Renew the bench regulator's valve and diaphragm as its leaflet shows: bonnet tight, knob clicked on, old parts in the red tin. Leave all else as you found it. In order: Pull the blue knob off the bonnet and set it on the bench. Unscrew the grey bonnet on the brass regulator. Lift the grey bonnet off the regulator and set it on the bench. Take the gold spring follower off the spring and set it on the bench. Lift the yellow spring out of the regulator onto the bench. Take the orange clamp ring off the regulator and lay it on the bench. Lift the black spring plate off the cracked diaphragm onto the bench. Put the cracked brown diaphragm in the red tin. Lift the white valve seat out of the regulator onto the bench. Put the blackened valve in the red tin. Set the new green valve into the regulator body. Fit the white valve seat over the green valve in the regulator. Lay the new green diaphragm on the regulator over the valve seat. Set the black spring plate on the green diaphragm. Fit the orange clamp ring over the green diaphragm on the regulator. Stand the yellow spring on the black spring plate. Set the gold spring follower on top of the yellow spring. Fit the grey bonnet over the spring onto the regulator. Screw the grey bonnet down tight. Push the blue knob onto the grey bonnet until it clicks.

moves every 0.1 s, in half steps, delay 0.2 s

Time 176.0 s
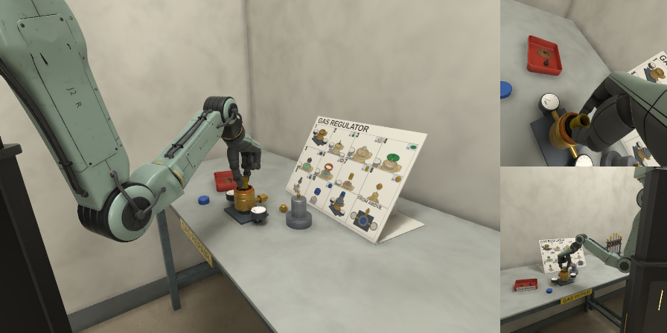C518 R489582460500600500547500588012t520534648i521576650m509554575r486551567e437556362

Rt500499500i500500499
Ri500500499
Rt500499500
R500498500t500499500i500501500
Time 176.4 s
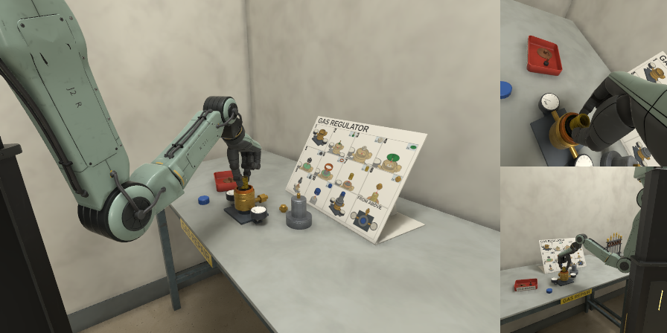C518 R488582460500600500547500588013t519534648i521577650m509554575r486551567e437556362

R500488500t500497500i499503500
R500476500t500493500i499508500m500499504r500499504
R500462500i499508500m500498508r500499506
R504456499m499499510r501499506
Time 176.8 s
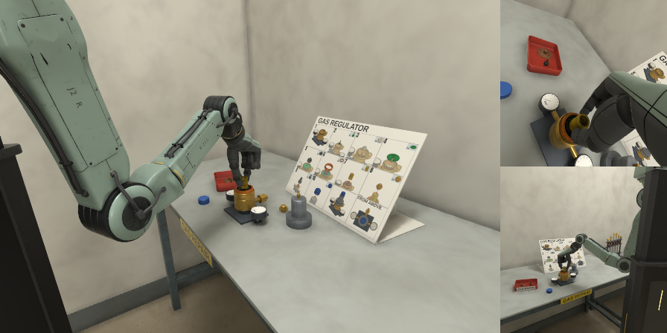C518 R488581460500600500547500588016t519532648i520579649m509554575r486551567e438556362

R527460498m499499508r501499507
R553472497m500500503r500499506
R578490496m500500503r500499505
R593512496
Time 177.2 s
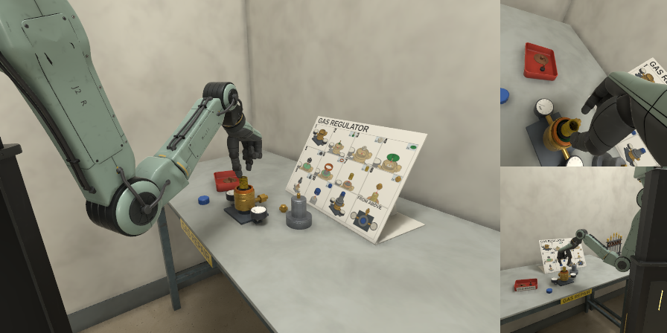C518 R491573460500600500547499588025t519526648i520587650m508552586r487550575e440555366

R594536495m500500503
R584552494m500501502
R559566495
R537572498
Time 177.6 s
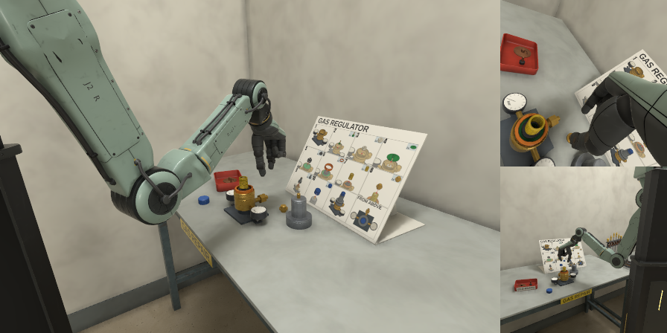C518 R509575459500600500546500589025t519526648i520587650m508552588r487549579e449552370

R516560497
R504538499
R498520501
R498506501
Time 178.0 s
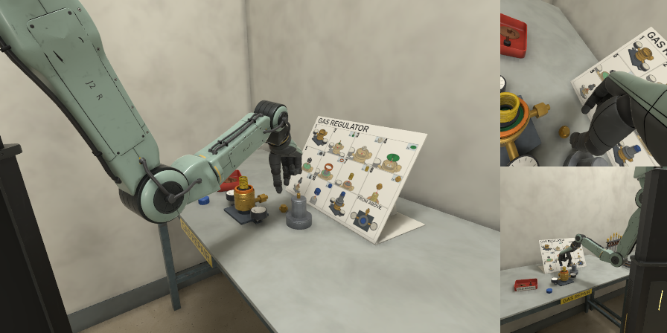C518 R519588459499600500547500589025t519525648i520587650m508552590r487549579e451552370

hold
hold
R500532500
R502562501
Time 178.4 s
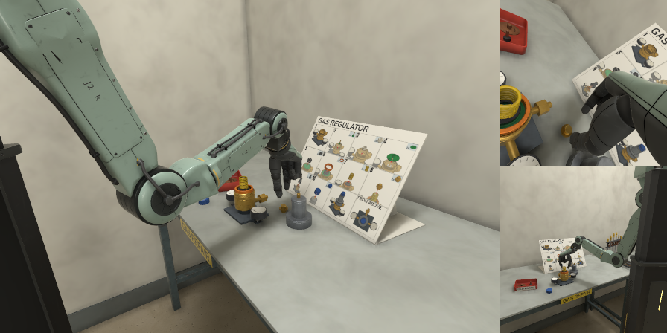C518 R519591459500600500547500588025t519525648i520587650m508552590r487549579e451552369

R502566499
R502550499
R500534500
R498520501
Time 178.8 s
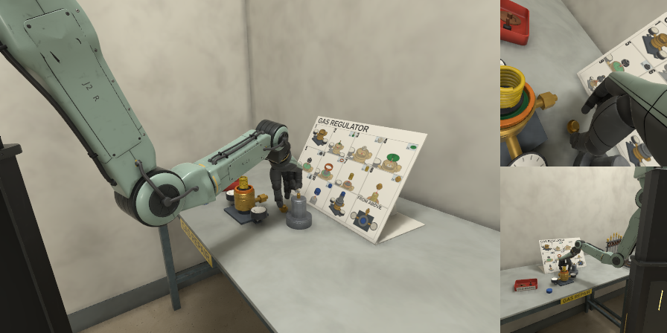C518 R519599459500600500547500589025t519525648i520587650m508552590r487549579e450552368

R498510499
hold
hold
hold
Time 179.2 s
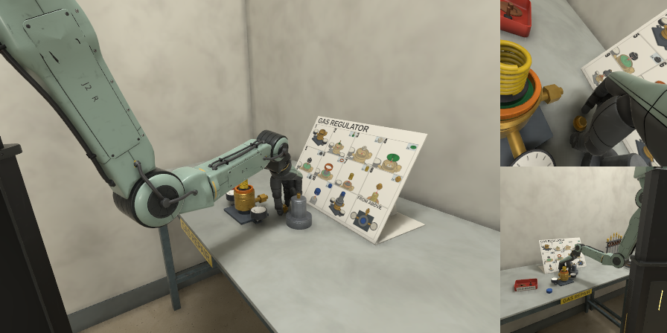C518 R519606459500600500547500589025t519525648i520587650m508552590r487549579e449553368

Rt500503500i500498500
Rt500506500i500495500
Rt500509500i501491500
Rt500510500i501490500
Rt500502500i500496500
Rt500502499i500498499m500500499r500500499
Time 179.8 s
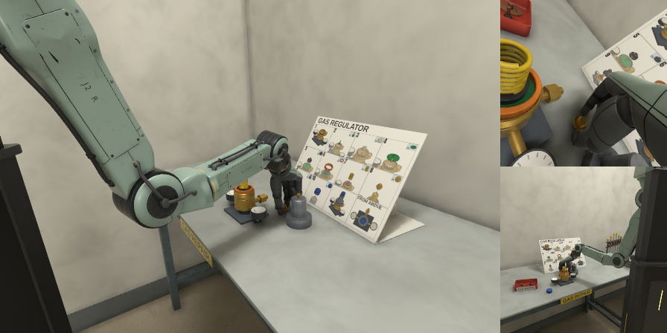C518 R519606459500600500547500588017t519531648i520582650m508552590r487549579e449553368

Rt501506498i501494498m500499496r500500496
Rt501509498i501492498
Rm500500496r500500496
Rm500500496r500500497
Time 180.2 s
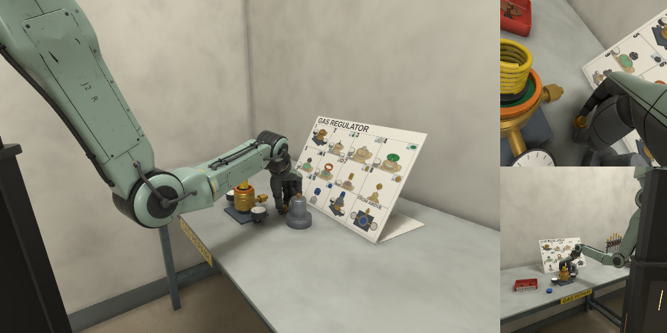C518 R519606459500600500547500588012t519535648i521578649m508552588r487549578e449553368

Rt501508498i501492498m500500496r500500497
Rm500500496r500501497
Rm500500496r500501497
R500492500
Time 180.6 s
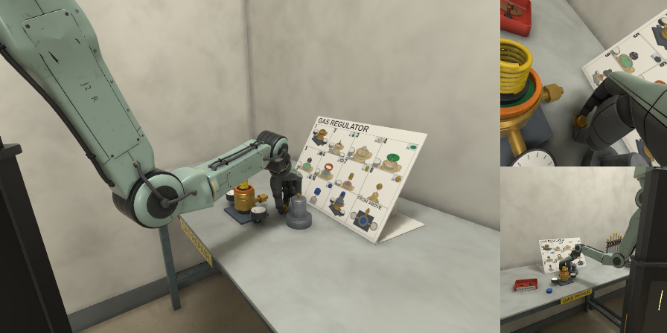C518 R519606459500600500547500588010t520535648i521578649m508552583r487549574e449553368

R500482500m500500496r500501497
R498458501
R496428501
R488406501m500502499r500501499
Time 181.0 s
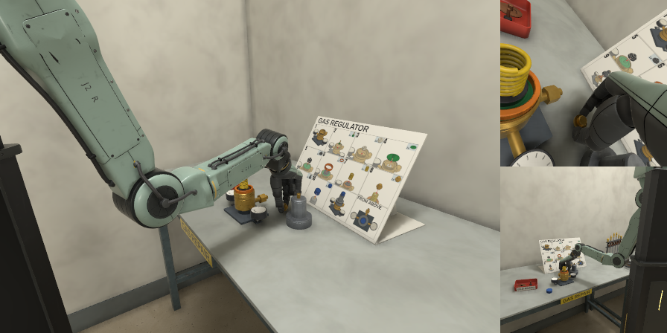C518 R519605459500600500547500588010t520536648i521578649m508552578r487550570e449553368

R473398502
R455400503
R436410502
R418432503
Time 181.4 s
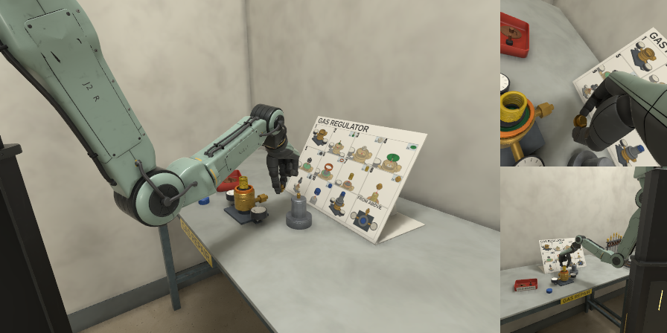C518 R516586459501600501547499588011t520536648i521578649m508554576r487551568e449552369

R403456503
R407482504
R428506504499500502500
R457520502
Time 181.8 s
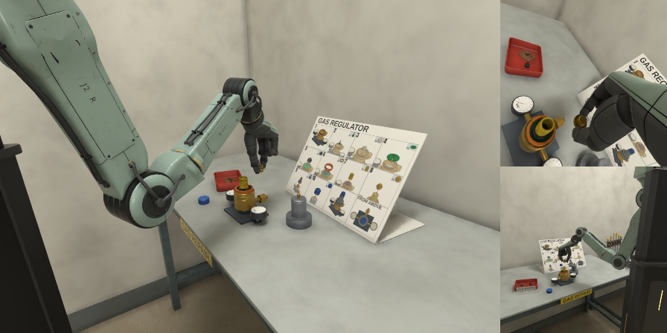C518 R499571459501600501547499588011t520536648i521578649m508554576r487552568e444554368

R484516501
R498508501
R500502500
R500500500
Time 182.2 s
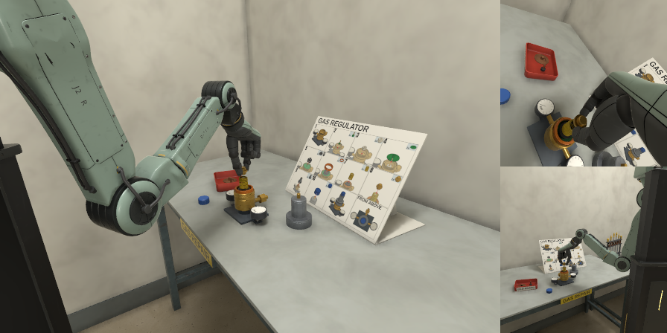C518 R489573460500600500547500588011t520536648i521578649m508554576r487552568e439555365

hold
hold
R499502498
R499504498
R499504498
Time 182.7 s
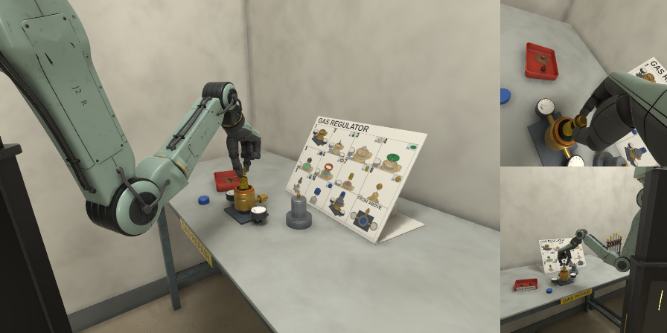C518 R489574460500600500547500588011t520536648i521578649m508554576r487552568e439555365

R500506500
R500512500
R499518498
R499512498
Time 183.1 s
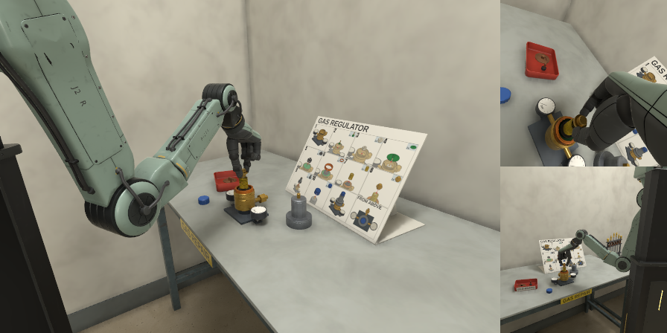C518 R489575460500600500547500588011t520536648i521578649m508554576r487552568e439555365

hold
hold
R500500500t500506499i501494499
Rt500502500i500498500
Rt500499500i500501500
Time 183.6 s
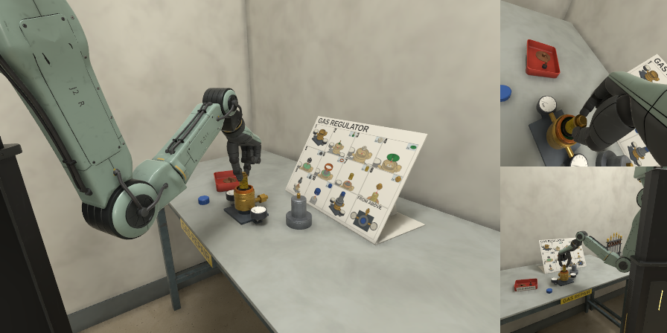C518 R489577460500600500547500588011t520536648i521578649m508554576r487552568e438555364

hold
Rt500499500
R500496500t500499500i500501500
R500472500t500497500i499503500
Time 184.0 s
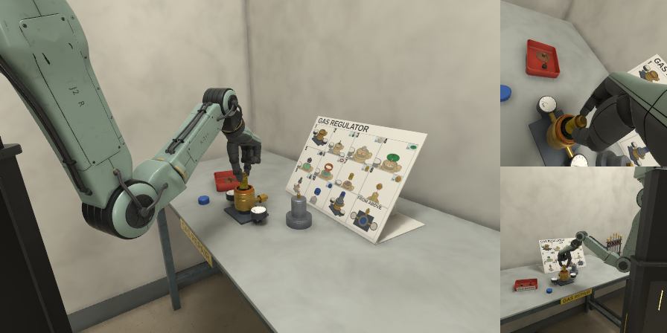C518 R489577460500600500547500588014t519534648i520579650m508554576r487552568e438555364

R504448499500498500500t500492500i499507500m500499504r500499503
R525450486500486500500t500489500i499511500m500499507r500498507
R550464473500474500500t500488500i499512500m500500507r500497508
R568482463500468500500i500508500m500500507r500498507
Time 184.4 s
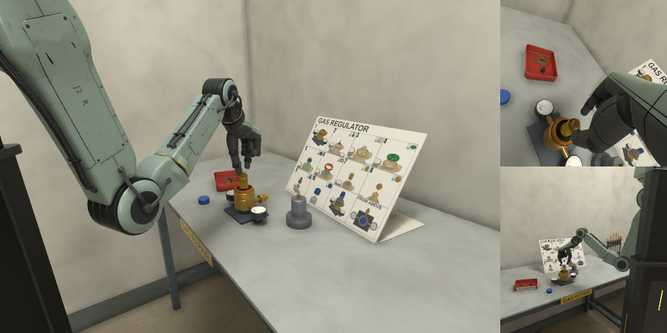C518 R489570459500600500545500589021t519529648i520584650m508553578r487551570e440555366

R574494462500464500500t500495500m500499506r500499505
R576500459498462501500m500499505
R576502459498462501500
R576508461500462500500
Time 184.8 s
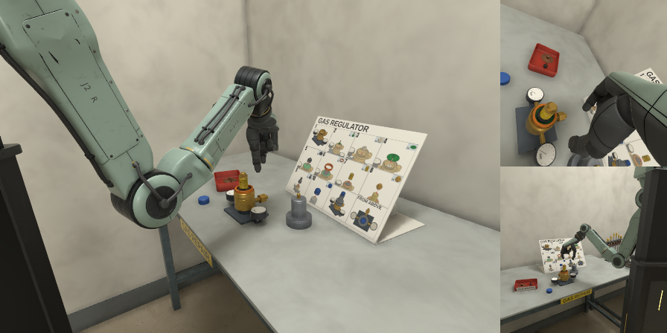C518 R502567453500600500525500597035t519519648i519594650m508553586r487548578e449553368

R574514462500462500500
R570528463500464500500
R563542467500468500500r500500501
R539542478500480500500
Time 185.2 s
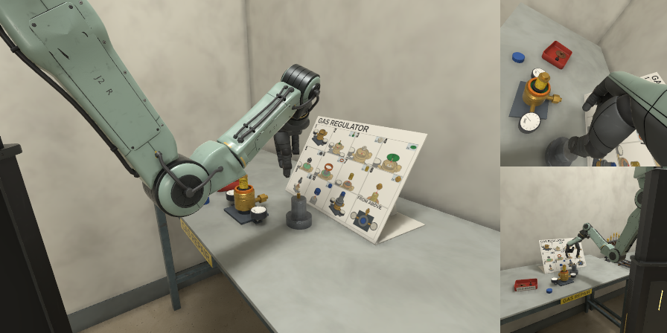C518 R521569443500600500492500600036t519518648i519594650m508552589r487548579e462548369

R516534491499492498500
R501518498
R498506501
hold
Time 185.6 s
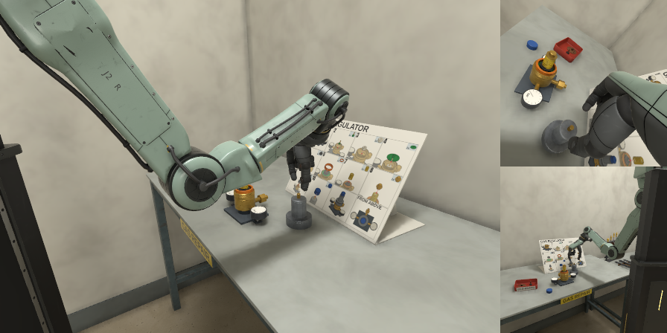C518 R528577439500600500479500598037t519518648i519594650m508552589r487548580e469546369

R500500500
hold
Rt500497501i501505501m499500505
Rt500487502i504515502m498504526
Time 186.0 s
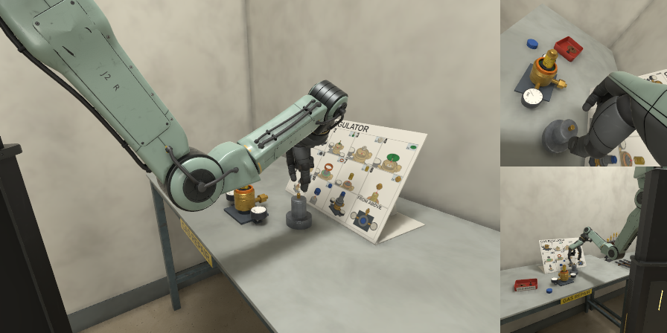C518 R528578439500600500479500598037t519518648i519594650m508552589r487548580e468546369

Rt500477501i506520502m498529550
Rt500475499i506522499m500557551
Rt500483497i503515497m502566531
Ri505508498m502542509
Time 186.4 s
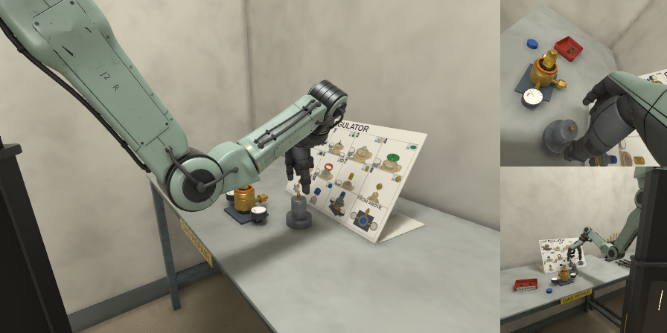C518 R528578439500600500479500598072t519499650i524614652m507567631r487548580e468546369

Rm501521500
hold
hold
hold
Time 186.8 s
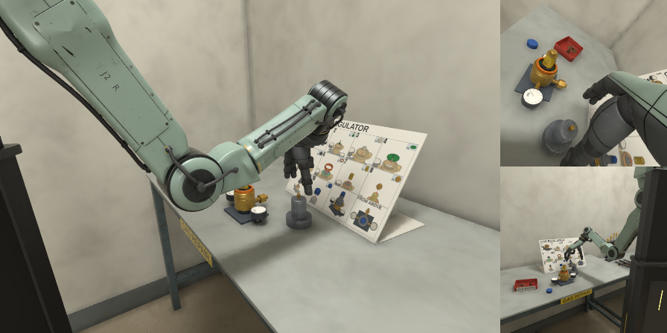C518 R528578439500600500479500598115t519488647i530625649m508624650r487548580e468546369

R500512500t500506501i501498500m500498500
R502528501t500510501i500495500m500494500
R500548500t500512501i500492500m500491500
R500560500t500511500i500491500m500490500
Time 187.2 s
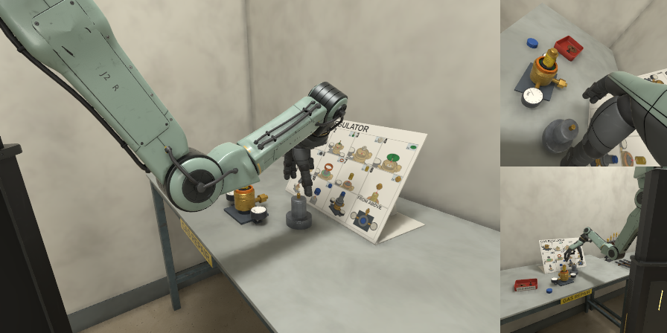C518 R528579439500600500479500598114t519491648i531623650m508625650r487548580e468546369

R500564500t500510500i500491500m500489500
R500560500t500510500i500490500m500489500
R499544498t500511500i500490500m500489500
R499528498t500506500i500489500m500489500
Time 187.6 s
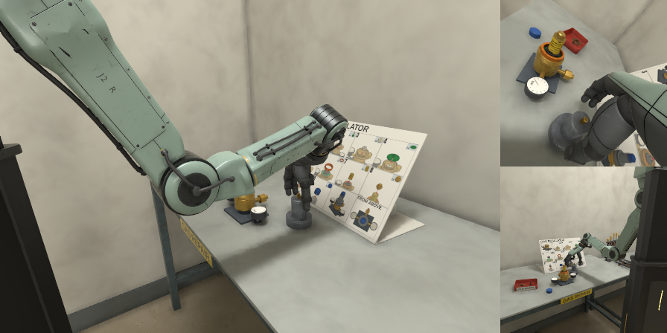C518 R528592439500600500479500598087t519505649i530611650m508611650r487548580e466547368

R500514500t500504500i500490500m500489500
Rt500503500i500494500m500495500
Rt500503500i500495500m500496500
Rt500503500
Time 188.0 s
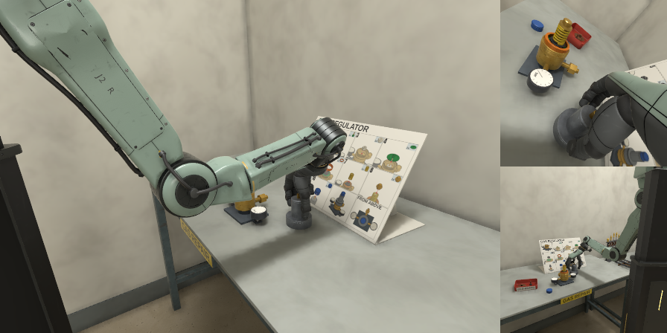C518 R528598439500600500479500598067t519513649i530599650m508599650r487548580e466548367

Rr500500499
Rt500501500m500499500r500501500
Rt500503500i500496500m500496500r500501500
Rt500507500i500493500m500492500r500500501
Rt500509500i500490500m500490500
Rt500511500i500489500m500489500
